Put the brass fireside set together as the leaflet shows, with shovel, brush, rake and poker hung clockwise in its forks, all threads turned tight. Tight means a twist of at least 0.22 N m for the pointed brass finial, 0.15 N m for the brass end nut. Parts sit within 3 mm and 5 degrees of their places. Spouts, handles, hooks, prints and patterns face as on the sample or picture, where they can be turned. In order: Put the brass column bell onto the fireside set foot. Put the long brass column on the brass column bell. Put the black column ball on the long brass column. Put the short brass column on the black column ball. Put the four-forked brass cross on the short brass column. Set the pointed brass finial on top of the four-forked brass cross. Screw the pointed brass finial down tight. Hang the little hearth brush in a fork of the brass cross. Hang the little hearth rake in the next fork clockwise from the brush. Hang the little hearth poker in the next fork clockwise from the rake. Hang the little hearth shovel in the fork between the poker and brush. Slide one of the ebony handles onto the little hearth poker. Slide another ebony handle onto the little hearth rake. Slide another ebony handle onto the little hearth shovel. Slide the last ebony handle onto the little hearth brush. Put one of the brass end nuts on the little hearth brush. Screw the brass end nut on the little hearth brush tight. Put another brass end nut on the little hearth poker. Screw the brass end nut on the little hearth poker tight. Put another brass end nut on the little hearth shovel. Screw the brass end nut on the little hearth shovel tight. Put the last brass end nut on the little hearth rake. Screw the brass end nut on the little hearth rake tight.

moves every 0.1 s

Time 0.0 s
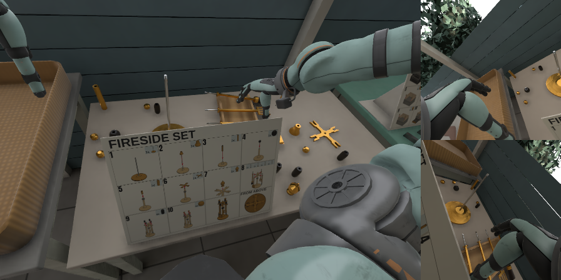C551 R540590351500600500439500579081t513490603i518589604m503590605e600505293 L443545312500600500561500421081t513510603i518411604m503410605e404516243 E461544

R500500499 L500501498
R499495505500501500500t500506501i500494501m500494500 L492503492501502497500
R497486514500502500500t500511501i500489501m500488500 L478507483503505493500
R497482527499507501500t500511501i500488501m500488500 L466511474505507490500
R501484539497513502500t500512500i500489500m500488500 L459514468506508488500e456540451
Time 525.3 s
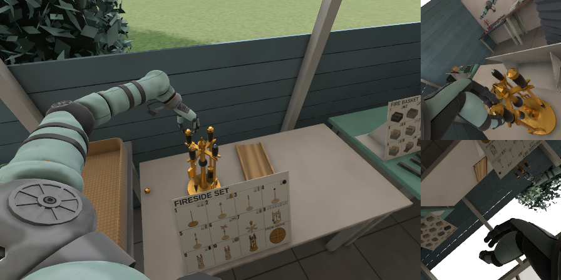C544 R654599269574502567433505574016t513525605i520554605m506553605e606586158 L481624391500600500402500520019t511483605i521451606m506451605e424570337 E532544

Lt500502500i500498500m500497500
Lt500502500i500497500m500497500
Lt501506500i500490500m500489500
Li499487499m500489500
Lt501503500i499490499
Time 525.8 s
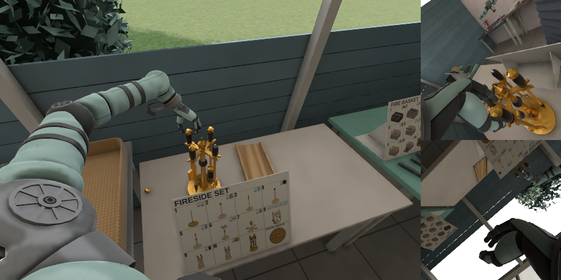C544 R655599269574501567433505574016t513525605i520554605m506553605e606586158 L481624391500600500402500520034t512488605i521442606m506441605e424570337 E532544

Lt501499500
Lt501497500
Lt500496500
Lt500496500
hold
Lt500499500
hold
Lt500499500
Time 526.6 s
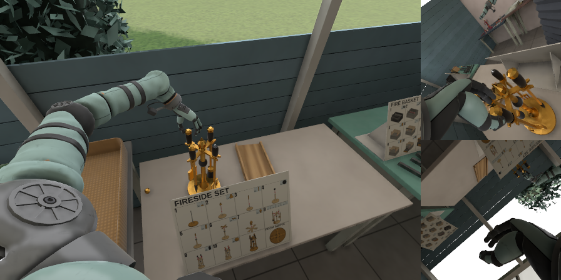C544 R655599269574501567433505574016t513525605i520554605m506553605e606586158 L481624391500600500402500520035t513485605i520437605m506438605e424570337 E532544

L498500501500497499500
L496500503500489499500
L495501503500482500500e484492493
L496502501500477500500e481489492
L498503500500470500500e478486490
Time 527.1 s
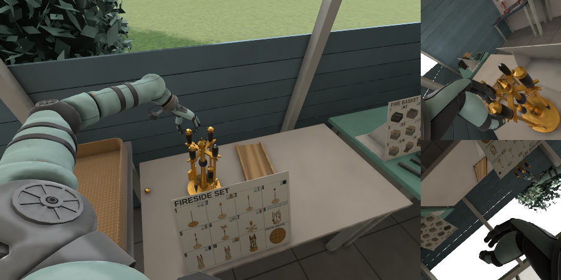C544 R655599269574501567433505574016t513525605i520554605m506553605e606586158 L480625392500600500401500489034t513484605i520437605m506438605e418567334 E532544

L499503500500458501500
L499503499500452501500
L501501499501454499500
L501502498501457499500
L501503499500455499500e501508500
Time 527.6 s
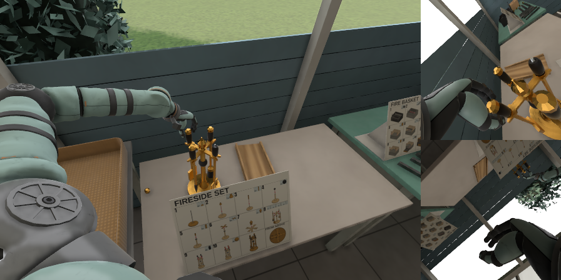C544 R654598269574501567433505574016t513525605i520554605m506553605e606586158 L480626392499600499435499424034t513484605i520437605m506438605e411556331 E532544

L500502501500451499500
L499502502501448500500
L499502502501447501500
L500501502501455501500
L500503501501466501500
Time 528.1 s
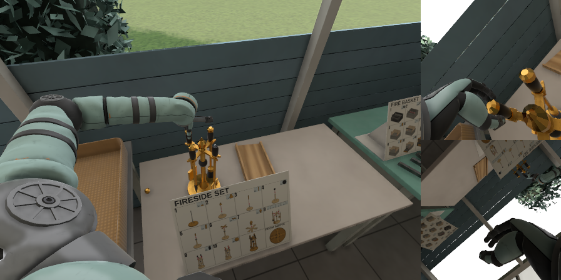C544 R654599269574502567433505574016t513525605i520554605m506553605e606586158 L480627392501600500526500403034t513484605i520437605m506438605e419565335 E532544

L499508500500475501500
L499512499500481500500
L499511499500488500500
L499507500500494500500
L500504500
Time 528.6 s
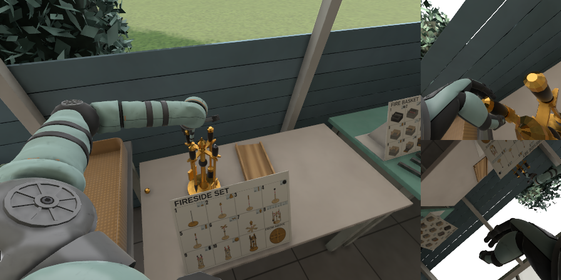C544 R654599269574502567433505574016t513525605i520554605m506553605e606586158 L480631392501600500549500413034t513484605i520437605m506438605e426570338 E532544

hold
hold
Lt500498500i500502500m500502500
Lt500495500i500505500m500505500
Lt500495500i500505500
Lt500495500i500505500m500505500
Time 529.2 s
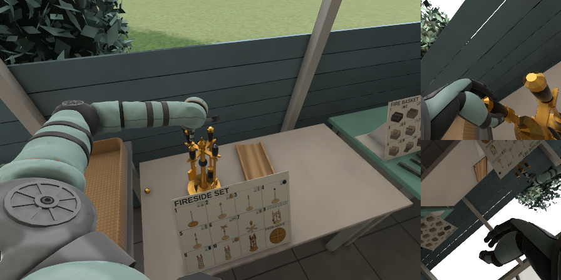C544 R654599269574501567433505574016t513525605i520554605m506553605e606586158 L480631392501600500549500413025t513480605i520442605m506442605e426570338 E532544

Lt500495500i500505500m500505500
Lt500495500i500505500m500505500
Lt500501500i500505500m500505500
Li500505500m500501500
Lt500495499i500501500m500502499
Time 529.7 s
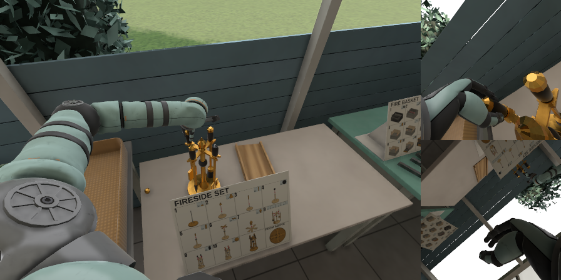C544 R654599269574502567433505574016t513525605i520554605m506553605e606586158 L480631392501600500549500413020t513479605i520448606m506447606e426570338 E532544

Lt501488497i499502499m500503498
Lt501486496i499503498m499504498
Lt501488497
Lm500505498
Lt500490498i499505499
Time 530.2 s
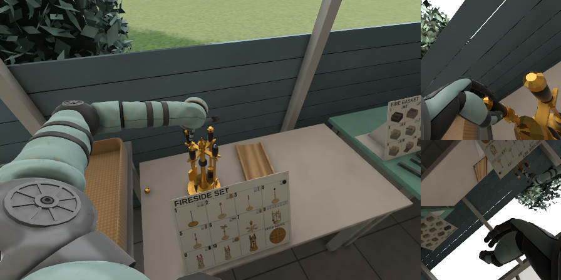C544 R654599269574502567433505574016t513525605i520554605m506553605e606586158 L480631392501600500549500413017t513476604i520447605m505446605e426570338 E532544

hold
hold
hold
L500500499
L500499499
L501498498
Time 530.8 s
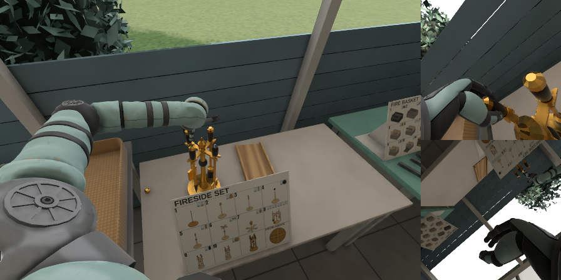C544 R654599269574502567433505574016t513525605i520554605m506553605e606586158 L480631392501600500549500413017t513476605i520447605m506446605e426570338 E532544

L502499497
Lt500488497m499506498
L502500498t501487496i499506498
Lt501486496m499507498
L500501499i499507498m500508497
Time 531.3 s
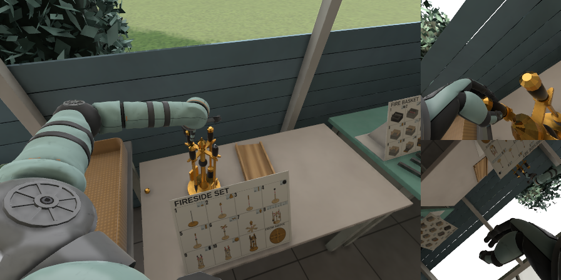C544 R654599269574502567433505574016t513525605i520554605m506553605e606586158 L481631391501600500549500413016t513476605i520447605m505446605e427570338 E532544

Lt501489496i499506498m500507497
L500501499t500491498i499504499m500506498
Lm500505498
L499501499
Lt500490497
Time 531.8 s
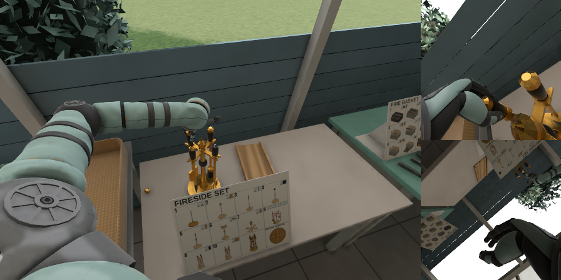C544 R654599269574502567433505574016t513525605i520554605m506553605e606586158 L481631391501600500549500413017t513476605i520447605m506447605e427570338 E532544

hold
hold
hold
Lt500492498i500504499m500504498
Lt500497500i500501500m500501500
Lt500501500i500499500m500499500
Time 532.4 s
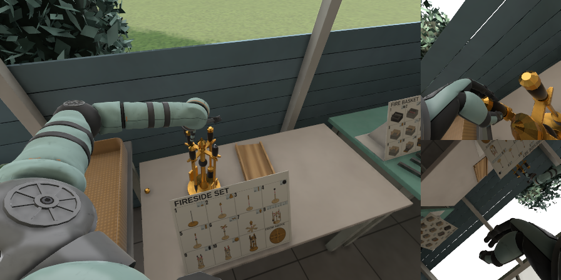C544 R654599269574502567433505574016t513525605i520554605m506553605e606586158 L481631391501600500549500413019t513477605i520446606m506445606e427570338 E532544

Lt500501500i500498500m500499500
Lt500502500i500498500m500498500
Lt500502500i500498500m500498500
Lt500505500i500494500m500494500
Lt500505500i500494500m500494500
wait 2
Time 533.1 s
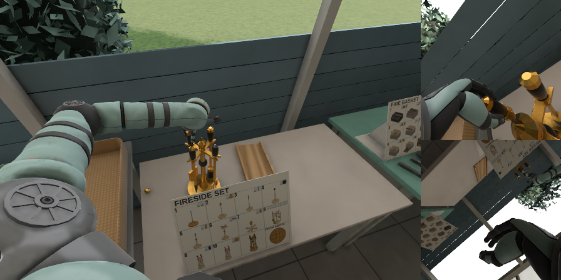C544 R654599269574501567433505574016t513525605i520554605m506553605e606586158 L481631391501600500549500413032t513483605i520438606m506438606e427570338 E532544

hold
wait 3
L500488500t500504500i500496500m500496500
L500475500t500507500i500493500m500493500
L498468499
L495467498
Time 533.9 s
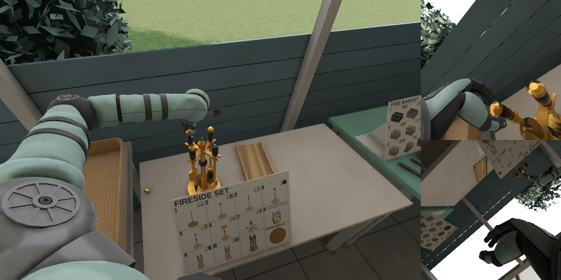C544 R654599269574501567433505574016t513525605i520554605m506553605e606586158 L481622391501600501549500413044t513489605i520433606m506432606e425565338 E532544

L478474496
L461485494
L453504491
L453521490500499501500
L458534491
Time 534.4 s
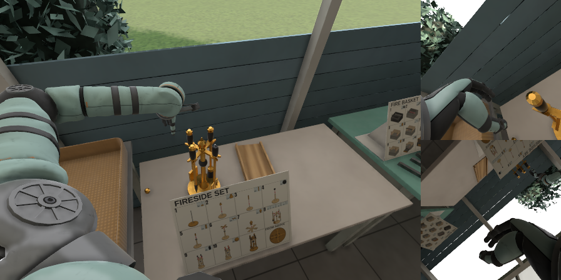C544 R655598269574501567433505574016t513525605i520554605m506553605e606586158 L462618388500600501550501413046t512490605i520431606m506431606e410557331 E532544

L463541491500499501500
L468544492
L470546492501500501500e493509493
L472548492501501501500
L474549492500502500500
